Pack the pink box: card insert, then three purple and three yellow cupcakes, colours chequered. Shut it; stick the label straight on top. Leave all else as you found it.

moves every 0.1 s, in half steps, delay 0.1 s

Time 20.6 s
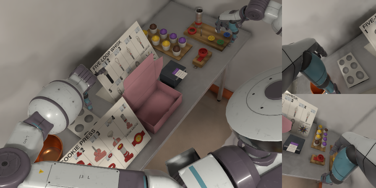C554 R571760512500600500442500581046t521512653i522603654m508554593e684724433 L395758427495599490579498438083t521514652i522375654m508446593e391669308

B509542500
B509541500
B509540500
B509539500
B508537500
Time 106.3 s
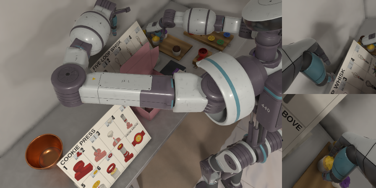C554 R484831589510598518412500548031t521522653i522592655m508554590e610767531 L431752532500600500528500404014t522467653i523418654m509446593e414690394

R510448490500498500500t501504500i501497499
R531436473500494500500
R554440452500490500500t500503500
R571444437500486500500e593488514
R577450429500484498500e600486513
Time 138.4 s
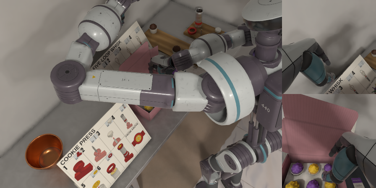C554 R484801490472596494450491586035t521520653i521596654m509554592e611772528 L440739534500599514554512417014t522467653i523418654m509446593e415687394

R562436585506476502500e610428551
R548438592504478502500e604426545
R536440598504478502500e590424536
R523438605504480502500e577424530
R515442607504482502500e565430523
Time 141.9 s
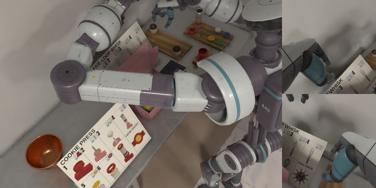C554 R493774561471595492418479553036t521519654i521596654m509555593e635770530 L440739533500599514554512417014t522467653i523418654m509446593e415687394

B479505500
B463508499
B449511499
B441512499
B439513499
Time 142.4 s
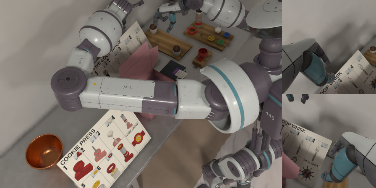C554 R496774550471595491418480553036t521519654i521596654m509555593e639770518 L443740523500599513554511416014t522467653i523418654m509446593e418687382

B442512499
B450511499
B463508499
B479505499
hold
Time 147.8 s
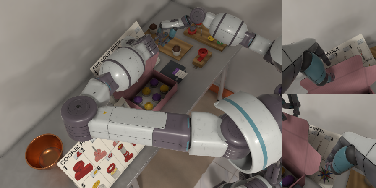C554 R493791538457587475413467536000t521547653i526563655m509554591e635773487 L457763497496596527575521437012t522465653i523419655m509446593e425697365

Lt499497500
Li501504500
Rm500500499 Lt500497500i500504500
Lt500497500
Lt500497500i500504500
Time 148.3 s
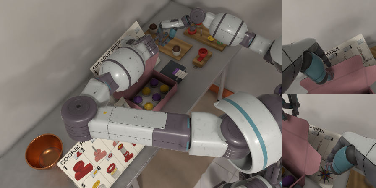C554 R493791538457587475413467536000t521546653i526563655m509554591e635773487 L457763497496596527575521437005t521461653i524424655m509446593e425697365

Lt500497500i500504500
Ri500503501 Lt500497500i500504500
Lt500497500i500504500
Lt500497500i500504500
Rt500504498i500499499m500500499 Lt500497500i500504500
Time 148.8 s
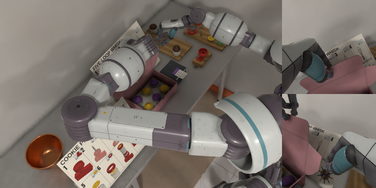C554 R493791538457587475413467536000t521547653i526565655m509554590e635773487 L457763497496596527575521437000t521456653i524430655m509446593e425697365

Rt501508497i501494497m500500497 Lt500497500i501504500
Rt501507498i501495498m500500496 Lt500497500
Rt500503499i500501500m500500496 Lt500501500i500501500
Lt500497499i500504498m500500498
Rt500503499i500503500 L502502498502500504500t501493498i501508497m500501496
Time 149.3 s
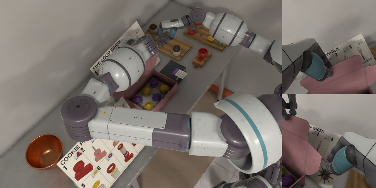C554 R493791538457587475413467536000t521547653i527562654m509554586e635773487 L457763497496596527575521437000t521454653i525433655m509446593e425697365

Rm500500501 L508502492506500508500t501491497i502509497
L517502487511500515500m500500496
L523506481515500519500m500500496
L525510479519500523500i501508497m500500496
L529516477523502527500m500500496
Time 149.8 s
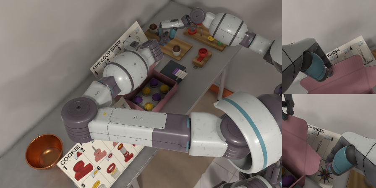C554 R493791538457587475413467536000t520547653i527562654m509554586e635773487 L459764495487594533573531439000t522453652i526435655m509446588e425699364

L531522475525502529500
L531530475525500531500m500500496e503538516
L527536477527500531500e507542526
L525542479526500533500t500496499m500500496e509548530
Rt500503498i500503500 L523550481525500531500e510556535
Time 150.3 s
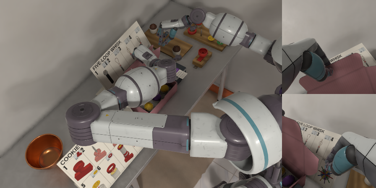C554 R493791538457587476413467536000t520547653i527562654m509554586e634773487 L465766490466578552561560449000t522450651i525433655m509446582e426707366

L519550485526500533500e514558539
Rt500503499 L513550489527500531500i502511496m500498499e516556541
Rt500503499m500500499 L510552492525500531500e518564537
L506552494523500529500e521574525
L502550498523500529500e520580511
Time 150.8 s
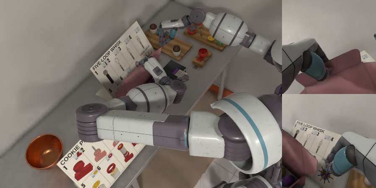C554 R493791538457587475413467536000t520546652i527562654m509554586e635774487 L470775486448553567542584465000t522450651i525432655m509445579e429720374

L500542500521500525500e520574503
L500536500517500521500e518566495
L498528500511500515500e512548493
L498520502e506526494
hold
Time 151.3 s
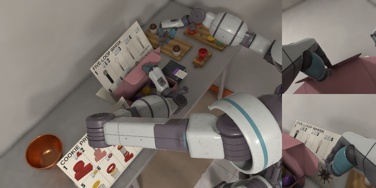C554 R493791538457587476413467536000t520546652i527562654m509554585e635773487 L470782486440530574524595481000t522452652i525431655m509444579e433737375

hold
hold
hold
Ri500504500
Lt500496499i501510497
L498506502494500496500t500499500i500503499
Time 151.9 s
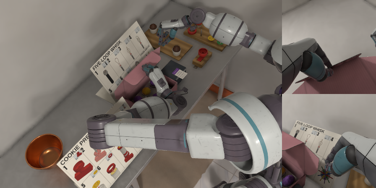C554 R493791538457587475413467536000t520546652i527562654m509554585e635773487 L470782486440529574523596482000t522452652i525431655m509444579e433738375

L498500502490500492500t500501500i500499500e495504480
L498486500485498485500e492500466
L500474498481500479500t500501500e488488463
L502460496479500475500t500501500i500501499e483466467
L504460496477500473500t500503500i500498499e483460473
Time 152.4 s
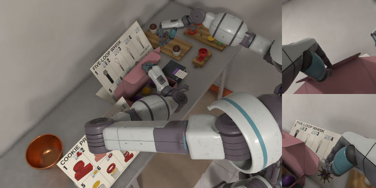C554 R493791538457587476413467536000t520546652i527562655m509554585e635773487 L470780486442540571531591474000t521453652i525428656m509444579e432737370

L506456496477500473500i500497499e485458477
L508456494479500475500i500497500e487460479
L510458490483500481500t501500500e489466483
L515460489487500485500e490472490
L517466485490500490500t500501500i499499500m500502504e492480494
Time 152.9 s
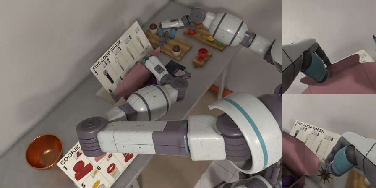C554 R493791538457587476413467536000t520546652i527562655m509554585e634773487 L472770484453563562549577459001t521456652i525425655m509444579e428728364

L517468483494502492500t500502501m500503506e494482492
L499474480494504492500i499500500m500501510
L477478475491508488500t500502501
L454478462487514481500m500500505
L440476453485518473500t500501500m500500503
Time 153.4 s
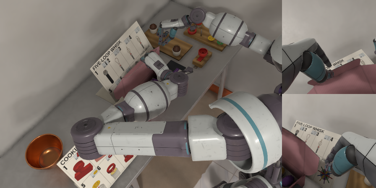C554 R493791539457587475413467536000t520546652i527562655m509554585e635773487 L474763479461571558554569452002t522458653i524425655m509446588e426722358

Ri500503500 L428480447483522469500m500500503
L422484448481524469500
L414496452481524469500m500499502
L408508458481522467500
L404520462483522467500
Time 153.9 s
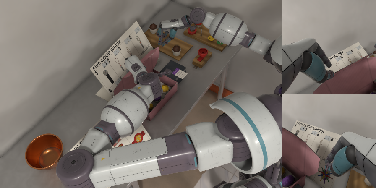C554 R493791538457587476413467536000t520546652i527562655m509554585e635773487 L458760467488585551558547433003t521459653i524425655m509446592e426708320

L401528465483522469500
L409530470487520473500
L419526476489516477500
L427524479489514479500
L431526481489514479500
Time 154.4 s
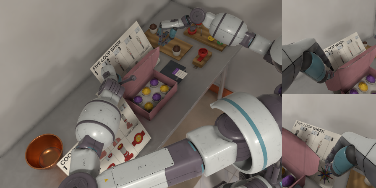C554 R493791538457587476413467536000t520546652i527562655m509554585e635773487 L437766458517591538553524419003t521459653i524425655m509446593e431704303

L435530481489514479500
L439532483489514479500
L443540487487516477500
L448554496483518475500
L466566508483522473500e479512573
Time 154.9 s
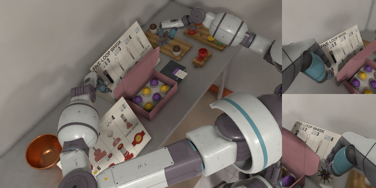C554 R493791538457587476413467536000t520546652i527562655m509554585e635773487 L421774453537589526545507411003t521459653i524425655m509446593e430704305

L487572521483520473500e478516585
L503564526487518477500e482518581
L511558523489512483500
L511534515492508490500
L506514506
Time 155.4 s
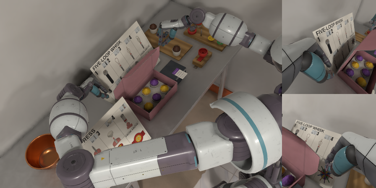C554 R493792539457587475413467536000t520546652i527562655m509554585e635773487 L419790457558581507530487406003t521459653i524425655m509446593e426709324

hold
hold
hold
R502502492 L508500498494504494500t500498500i500503500
R505504486 L514500497491508488500t500495500i501506500
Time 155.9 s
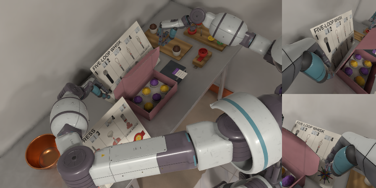C554 R493791538457587476413467536000t520546652i527562655m509554585e635773487 L420792457560580505528485405003t521459653i524425655m509446593e425710327

R503504484 L516500501492506490500i501506500
R499502488 L512500505t500495500i501507500
R495498488 L512498507t500495500i501506500
R495500488 L512500505
R497502486 L512500503t500499500
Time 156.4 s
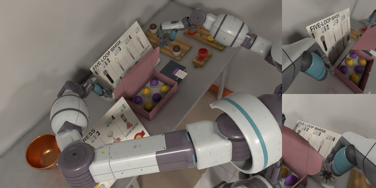C554 R493792536457587476413467536000t520546652i527562655m509554585e636774486 L423791457564577500524479405000t522453653i525432656m509446593e425711330

R501502486 L514500501t500496499i500504499m500500499
R507500486 L514500499t500496499m500500498
R511500486500502500500 L514500495498500500500m500500497
R513500485496508498500 L517502489494494500500t500495499i501505499
R515500481492516496500 L521502489488486499500t501494498i501506498m500500497
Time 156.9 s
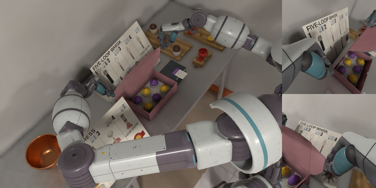C554 R494792532457587476413467536000t520546652i527562654m509554585e638776485 L426791457564577499524479405000t521450653i525437655m509445591e425710329

R515500477488522493500 L525502489484480499500t501495498m500500496
R513502471488524493500 L529500489482480501500t502494498m500500496
R511500468486524493500 L530500491482478501500t503492498i501505498m500500496
R510500466486526493500 L532500495480476501500t503491498m500500496
R508502466486528491500 L532502497480476501500m500500498
